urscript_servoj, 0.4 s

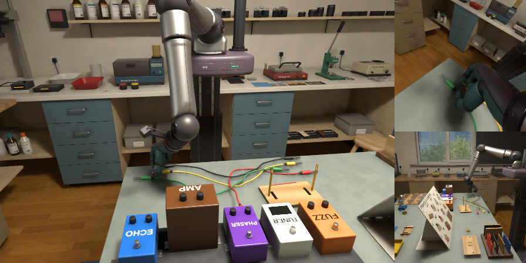R joints 25 79 13 81 125 -63 13, 402 -239 32, 9 -29 -95, -96 -29 0, 12, tips 17 28 106, 17 66 108, 6 44 74, -10 40 66, -21 39 59. Torso joints 907. Base. Camera 1133 -158 499, -91 8 -41, 10 100 -1
servoj([0.4447, 1.3755, 0.2185, 1.4123, 2.1860, -1.0937, 0.2272])
rq_move(223)
set_thumb([0.017, 0.028, 0.106])
set_index([0.017, 0.066, 0.108])
set_middle([0.006, 0.044, 0.074])
set_ring([-0.010, 0.040, 0.066])
set_little([-0.021, 0.039, 0.059])
set_torso([0.907])
set_base([0.000, 0.000, 0.0000])

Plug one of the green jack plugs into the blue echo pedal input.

servoj([0.4742, 1.4279, 0.2363, 1.2967, 2.2744, -1.1873, 0.2252])
rq_move(222)
set_index([0.017, 0.067, 0.108])
set_middle([0.006, 0.044, 0.075])
set_little([-0.021, 0.039, 0.060])
